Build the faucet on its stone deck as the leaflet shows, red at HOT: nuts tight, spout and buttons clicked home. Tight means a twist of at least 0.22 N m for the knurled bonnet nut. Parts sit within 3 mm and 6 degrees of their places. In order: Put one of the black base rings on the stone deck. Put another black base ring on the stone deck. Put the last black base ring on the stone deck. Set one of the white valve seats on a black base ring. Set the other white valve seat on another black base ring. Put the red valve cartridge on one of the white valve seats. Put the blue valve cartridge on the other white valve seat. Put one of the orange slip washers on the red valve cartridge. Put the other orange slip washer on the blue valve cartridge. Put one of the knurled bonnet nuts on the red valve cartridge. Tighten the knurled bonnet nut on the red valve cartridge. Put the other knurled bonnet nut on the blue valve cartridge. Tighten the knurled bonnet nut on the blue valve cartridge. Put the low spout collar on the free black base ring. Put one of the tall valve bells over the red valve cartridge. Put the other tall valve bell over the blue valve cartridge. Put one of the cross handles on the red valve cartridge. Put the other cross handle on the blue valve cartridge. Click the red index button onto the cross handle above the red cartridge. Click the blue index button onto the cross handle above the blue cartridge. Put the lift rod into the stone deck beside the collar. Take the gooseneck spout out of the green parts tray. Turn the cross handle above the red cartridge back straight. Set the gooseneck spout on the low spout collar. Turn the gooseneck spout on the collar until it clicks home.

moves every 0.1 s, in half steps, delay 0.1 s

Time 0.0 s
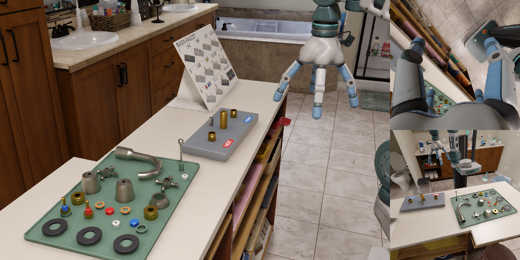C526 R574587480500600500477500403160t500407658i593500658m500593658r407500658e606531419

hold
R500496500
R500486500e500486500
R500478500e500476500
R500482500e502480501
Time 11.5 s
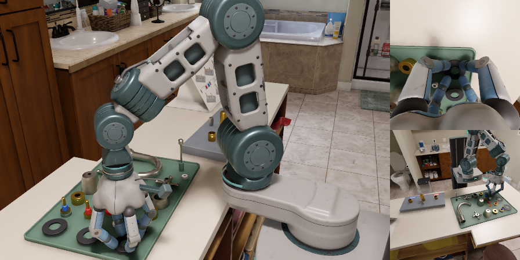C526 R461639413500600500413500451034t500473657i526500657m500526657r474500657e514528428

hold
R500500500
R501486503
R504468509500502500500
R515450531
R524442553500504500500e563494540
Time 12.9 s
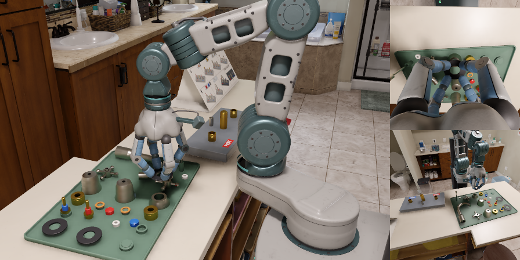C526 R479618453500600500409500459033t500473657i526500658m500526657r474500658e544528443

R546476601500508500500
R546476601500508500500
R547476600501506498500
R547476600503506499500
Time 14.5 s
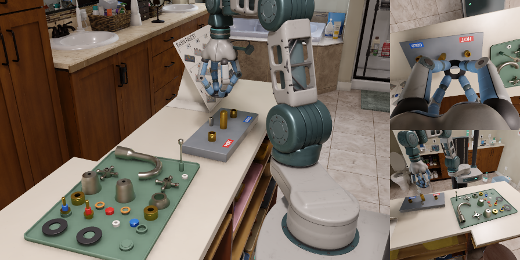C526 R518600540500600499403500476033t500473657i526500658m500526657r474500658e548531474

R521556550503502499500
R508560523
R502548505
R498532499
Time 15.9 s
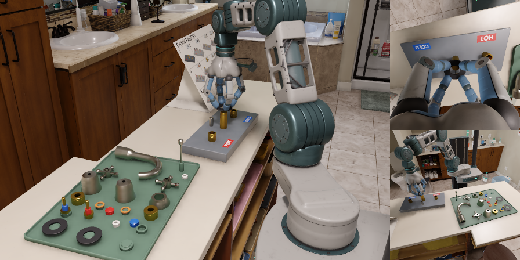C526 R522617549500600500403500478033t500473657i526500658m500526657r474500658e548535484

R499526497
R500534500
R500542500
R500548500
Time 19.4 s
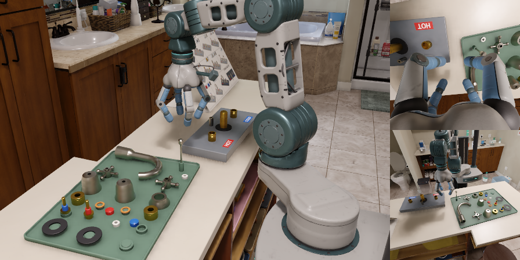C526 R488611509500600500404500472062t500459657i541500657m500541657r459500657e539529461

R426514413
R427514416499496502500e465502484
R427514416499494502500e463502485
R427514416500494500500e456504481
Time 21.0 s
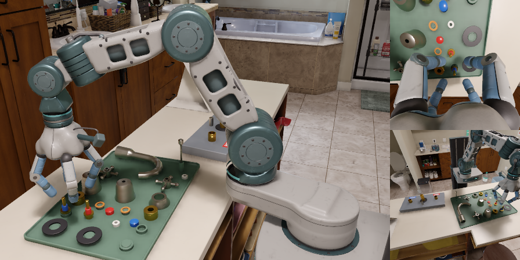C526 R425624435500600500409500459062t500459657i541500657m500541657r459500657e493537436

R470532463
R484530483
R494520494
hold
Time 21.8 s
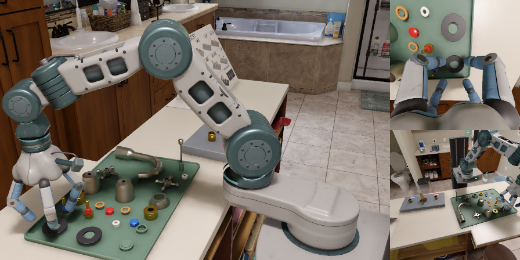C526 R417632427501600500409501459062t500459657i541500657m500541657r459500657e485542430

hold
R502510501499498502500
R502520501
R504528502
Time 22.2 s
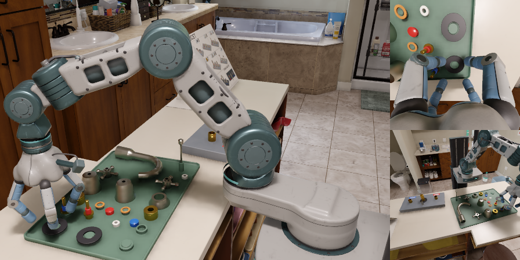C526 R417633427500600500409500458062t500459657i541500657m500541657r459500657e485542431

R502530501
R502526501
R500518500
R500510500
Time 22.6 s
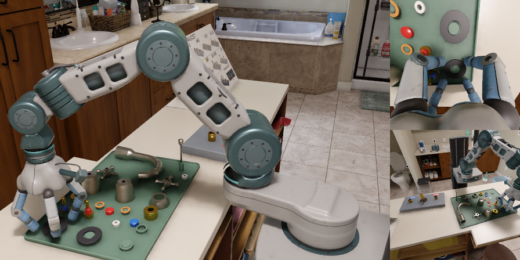C526 R418639427500600500409500458062t500459657i541500657m500541657r459500657e484544431

hold
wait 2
Rt500511500i488500500m500489500r511500500
Rr512500500
Rt500512500i488500500m500488500r512500500
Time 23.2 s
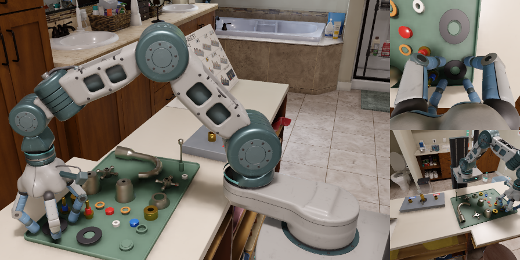C526 R418640427500600500409500458059t500461657i539500657m500539657r461500657e483544431

Rt500510500i489500500m500489500r511500500
Rt500503499i494500498m500495498r505500498
Rt500506497i489500496m500490496r510500496
Rt500507497i488500495m500489495r511500495
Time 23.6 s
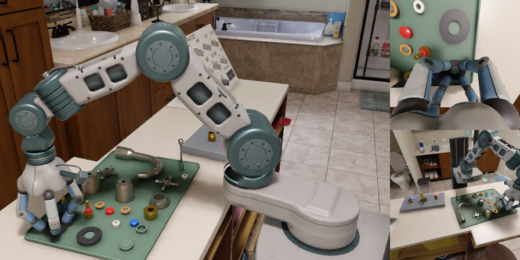C526 R418639427500600500409500458034t500474657i527500657m500527657r473500657e483544431

Rt500508498m500488496r512500496
Rt500508497i487500495
Rm500487495r513500495
hold
R500494500
R502476501
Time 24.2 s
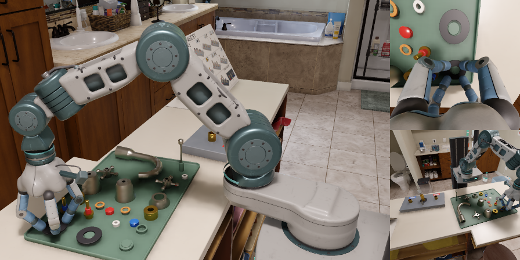C526 R418639427500600500409500458034t500474657i527500657m500527657r474500657e483544431

R510454510
R524436527500502500500
R544434546
R559444563500504500500
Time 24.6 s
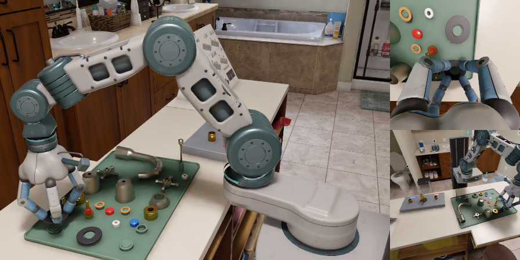C526 R420630429499600500409499458034t500474657i527500657m500527657r474500657e488540432

R572460574501504498500
R578472580501504498500
R579480581501506498500
R579482582e571482542
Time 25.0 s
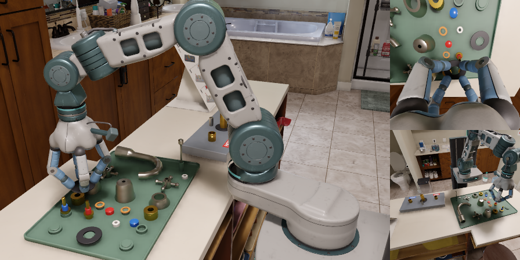C526 R434621444499600500408499461034t500474657i527500657m500527657r474500657e503533440

R579484582499504497500
R579484582498506499500
R578484580500506500500
R578484580501506498500
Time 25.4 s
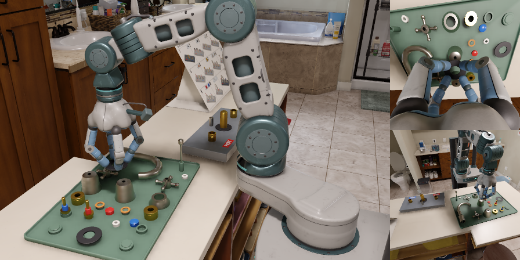C526 R451618462499600500407499464034t500474657i527500657m500527657r474500657e518530448

R579484582499506497500
R579484582499506497500
R578484580500506500500
R578484580500506500500
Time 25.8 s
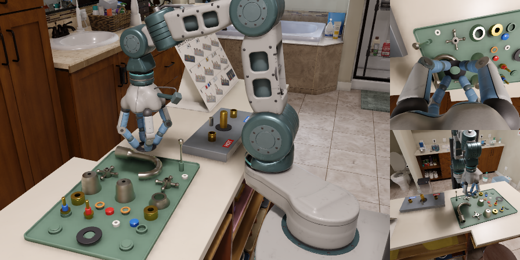C526 R467614480500600500405499468034t500474657i527500657m500527657r474500657e531528453

R578482580501506498500
R579484582501506498500
R577484581
R579484581500504500500
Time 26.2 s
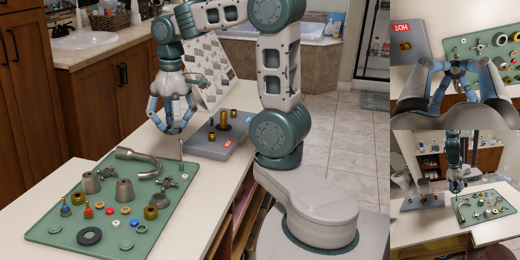C526 R484611497499600500404499472034t500474657i527500657m500527657r474500657e541527456

R578488580500506500500
R577496581501506498500
R572514577501504498500
R563540565501504498500
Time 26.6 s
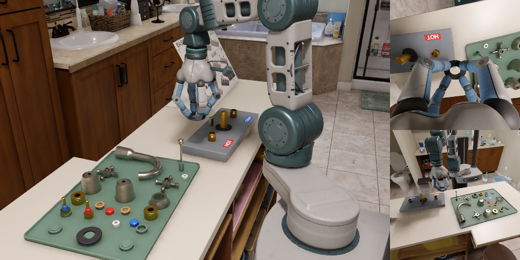C526 R501608515499600499403499475034t500474657i527500657m500527657r474500657e547528462

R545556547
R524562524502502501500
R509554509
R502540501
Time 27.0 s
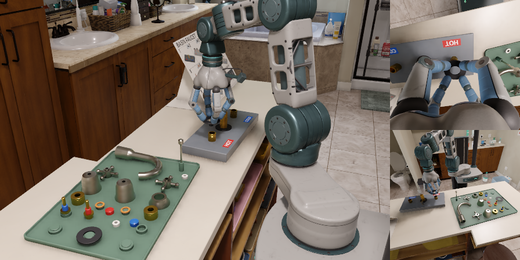C526 R511619526500600499403500477034t500474657i526500657m500527657r474500657e548529469

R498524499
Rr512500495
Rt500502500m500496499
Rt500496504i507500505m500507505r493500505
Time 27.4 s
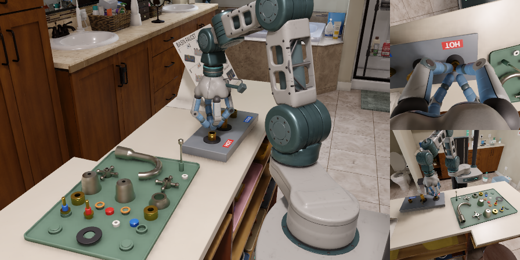C526 R511624526499600500403499477015t500481654i515500653m500515653r485500653e547530471

Rt500495503i506500504m500507504r494500504
Ri508500504m500507504r492500504
Rt500496501i507500502m500507502r493500502
Rt500485500i518500501m500517501r483500501
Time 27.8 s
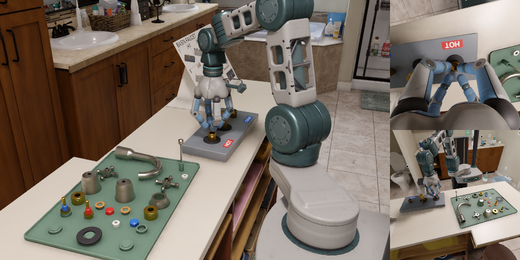C526 R511624526499600500403499477025t500477657i520500656m500521656r480500656e547530471

Rt500483501i519500501m500519501r482500501
Ri515500500m500515500r485500500
Rt500494500
hold
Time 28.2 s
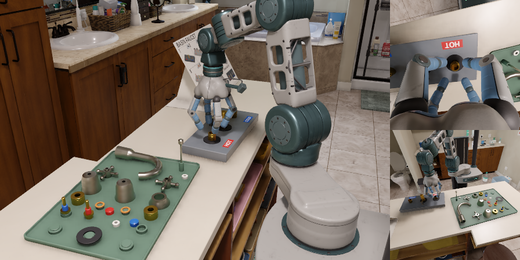C526 R511624526499600500403499477058t500461658i538500658m500538658r463500658e547530470

hold
hold
R500482500
R497462496
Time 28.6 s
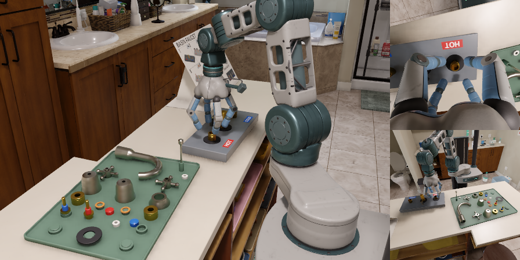C526 R511624526499600500403499477062t500460657i540500657m500541657r459500657e547530470

R489442483
R477432467500498500500
R458444442500496500500
R445468421498494499500
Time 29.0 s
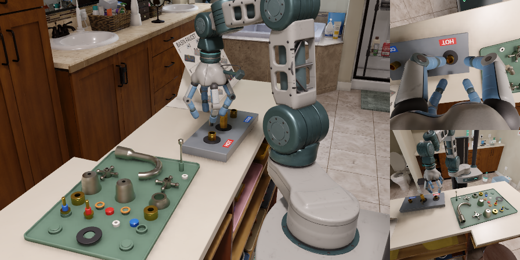C526 R508612521499600501403499477062t500460657i541500657m500541657r459500657e549528465

R438494408498494499500
R436510407500494500500
R436518407500494500500
R436518407498492499500
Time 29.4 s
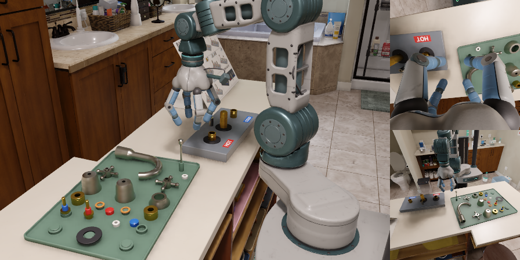C526 R495611501499600501404500472062t500460657i541500657m500541657r459500657e547527456

R435520409498492499500
R438520408498492499500
R436520407499492502500
R436518407499492502500
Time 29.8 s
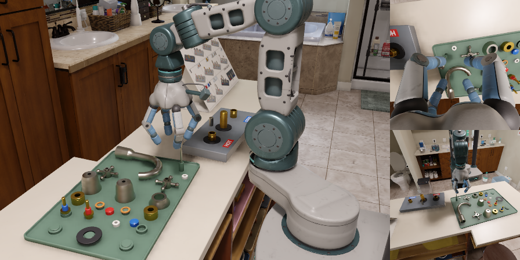C526 R481615482500600500406500467062t500460657i541500657m500541657r459500657e543527450

R438518408500492500500
R435518409500490500500
R436520407497490501500
R436520407497492501500
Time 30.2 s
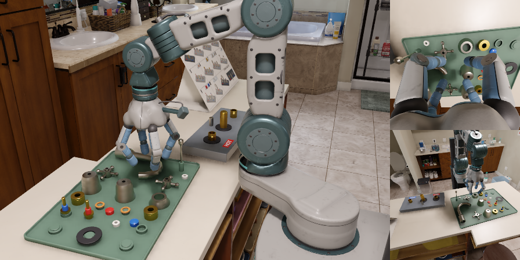C526 R467619461500600501408500461062t500460657i541500657m500541657r459500657e534527446

R438518408500492500500
R435518409500494500500
R435520409499494502500
R437520410499494502500
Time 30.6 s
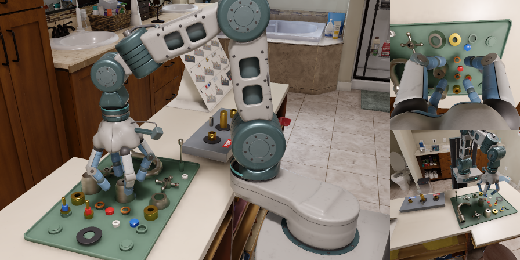C526 R454623441501600500410501456062t500460657i541500657m500541657r459500657e521528440

R443520415499494502500
R449520425499494502500
R460522443
R471522457500498500500
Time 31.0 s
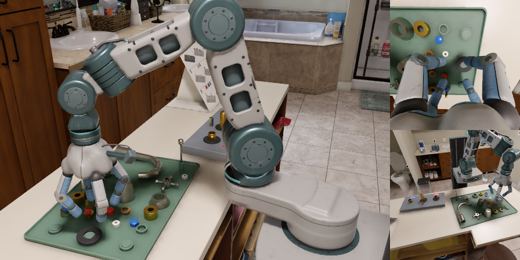C526 R442628424500600500412500453062t500460657i541500657m500541657r459500657e508530432

R484520475
R493514492499498502500
R500506500
R502502501
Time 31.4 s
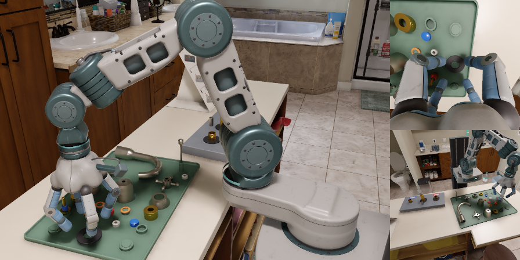C526 R439631420500600500412500452062t500460657i541500657m500541657r459500657e502532429

hold
hold
hold
R500510500
R498520499
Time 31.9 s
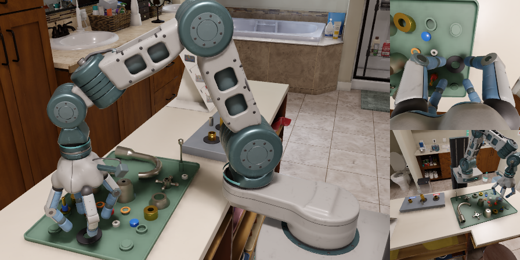C526 R439632420500600500413500452062t500460657i541500657m500541657r459500657e502532429

R499528497
R499530497
R501526498
R500518500
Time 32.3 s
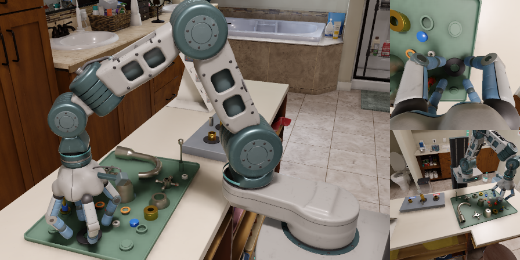C526 R439637419500600500413500452062t500460657i541500657m500541657r459500657e499533428

R500510500
hold
hold
hold
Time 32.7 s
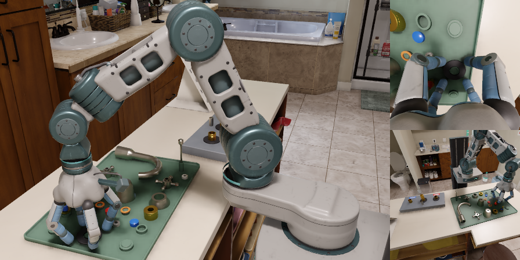C526 R439640419500600500413500452062t500460657i541500657m500541657r459500657e498534428

Rt500512500i488500500m500488500r511500500
hold
Rt500512500i488500500m500488500r512500500
Rt500505500i489500500m500489500r512500500
Rt500502498i497500498m500496498r503500498
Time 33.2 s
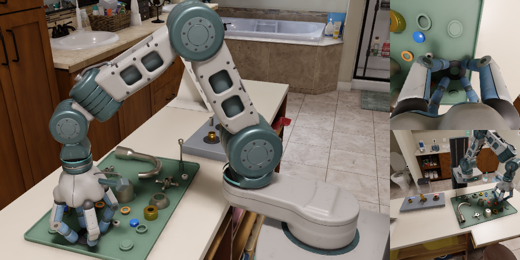C526 R439639419500600500413500452042t500470658i530500658m500531658r469500658e498534428

R500502500t500508497i490500496m500489496r510500496
Rt500509497i490500496m500490496r509500496
Ri490500496m500489496r511500496
Rt500509498i488500496m500488496r512500496
Rt500509497
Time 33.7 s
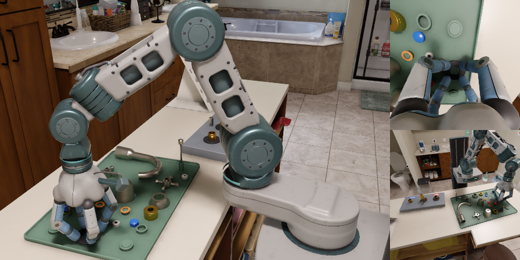C526 R439639419500600500413500452034t500473657i526500657m500526657r473500657e498534428

hold
R500494500
R500478500
R500450500e524492510
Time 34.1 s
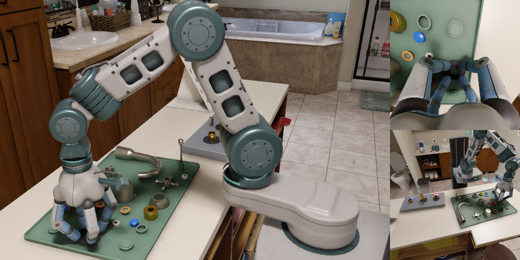C526 R439639419500600500413500452034t500474657i526500657m500526657r473500657e498534428

R501422503
R507408513500502500500
R517402527
R532414551501504498500
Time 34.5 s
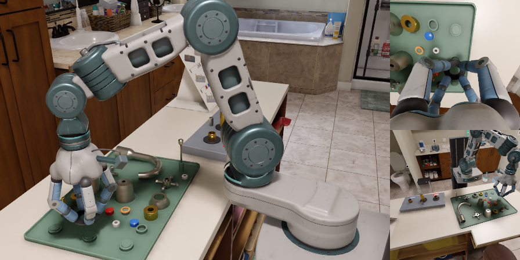C526 R439624420499600500412499452034t500474657i526500657m500526657r473500657e506531430

R547438574501506498500
R555464588501506498500
R559484594499506497500
R559496597498506499500
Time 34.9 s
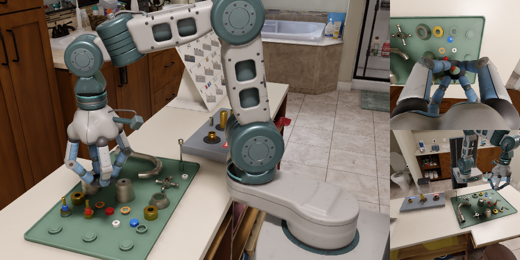C526 R448610434499600500411500455034t500474657i526500657m500526657r473500657e519528437

R561500598500506500500
R561500598501506498500
R560500595501506498500
R559500597501506498500
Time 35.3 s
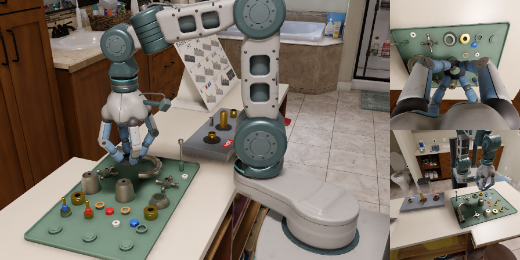C526 R461610455500600500409500459034t500474657i526500657m500526657r473500657e530527444

R561500598501506498500
R560500595500508500500
R560500595500508500500
R560500595503506499500
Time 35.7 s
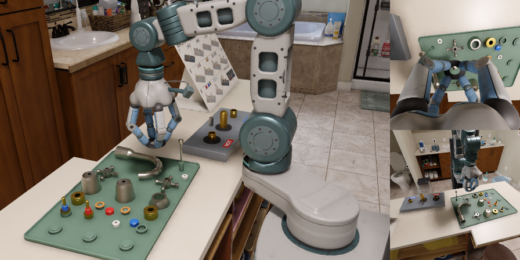C526 R474610476500600499407500463034t500474657i526500657m500526657r473500657e538527449

R559500597503508499500
R558500596500508500500
R560500595500508500500
R560500595502508501500
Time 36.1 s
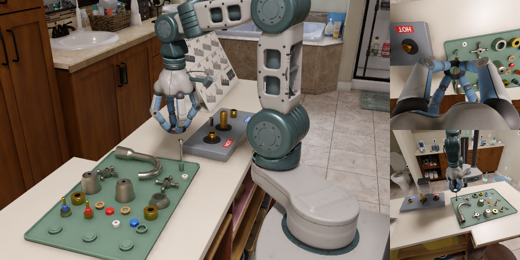C526 R486610497500600499405500468034t500474657i526500657m500526657r473500657e542527454

R560500595503508499500
R559500597501506498500
R559502597500506500500
R560500595502508501500
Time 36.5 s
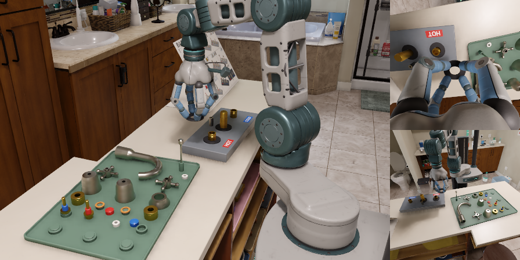C526 R499610518500600499404500473034t500474657i526500657m500526657r473500657e543528464

R560500595503508499500
R558500596503506499500
R559502597502506501500
R560502595502506501500
